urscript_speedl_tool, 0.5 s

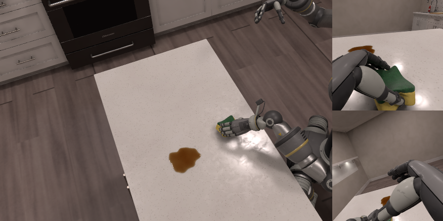R 311 996 1188, -7 33 -94, -97 -26 -2, 81, tips 13 -10 103, 18 89 104, 3 90 105, -11 90 102, -24 88 86. L 131 1315 926, -36 74 56, 91 14 40, 60, tips 14 -6 107, 17 -76 107, 4 -82 106, -10 -83 102, -23 -81 89. Camera 1361, -8 79 61, 99 10 0

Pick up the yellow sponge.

speedl(in_tool([0.000, 0.000, 0.000, 0.00, 0.00, 0.00]), a=5) # right
rq_move(0) # right
set_thumb([0.000, 0.000, 0.000]) # right
set_index([0.000, 0.000, 0.000]) # right
set_middle([0.000, 0.000, 0.000]) # right
set_ring([0.000, 0.000, 0.000]) # right
set_little([0.000, 0.000, 0.000]) # right
speedl(in_tool([0.022, -0.026, -0.030, 0.00, 0.00, 0.00]), a=5) # left
rq_move(34) # left
set_thumb([-0.001, 0.030, -0.003]) # left
set_index([0.000, -0.013, -0.003]) # left
set_middle([0.000, -0.006, 0.000]) # left
set_ring([0.000, 0.003, -0.001]) # left
set_little([0.000, 0.000, 0.000]) # left
